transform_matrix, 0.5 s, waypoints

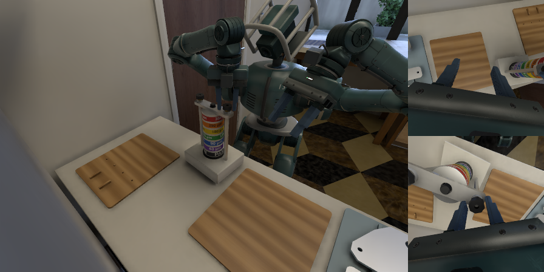R 410 -56 289, 0 0 -100, -34 94 0, 36. L 492 128 321, 47 -34 -81, -59 -81 0, 63. Base. Camera 914 168 573, -69 -43 -59, -50 86 -4
right matrix: -0.939 -0.344 -0.003 0.410 -0.344 0.939 -0.001 -0.056 0.003 0.000 -1.000 0.289; gripper: 0.036
left matrix: 0.656 -0.591 0.468 0.492 -0.482 -0.806 -0.343 0.128 0.581 -0.001 -0.814 0.321; gripper: 0.063
base: 0.000 0.000 0.000

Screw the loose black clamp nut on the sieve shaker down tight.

right matrix: -0.945 -0.328 -0.003 0.410 -0.328 0.945 0.000 -0.056 0.003 0.001 -1.000 0.290; gripper: 0.016
left matrix: 0.656 -0.592 0.468 0.492 -0.482 -0.806 -0.343 0.128 0.580 0.000 -0.814 0.321
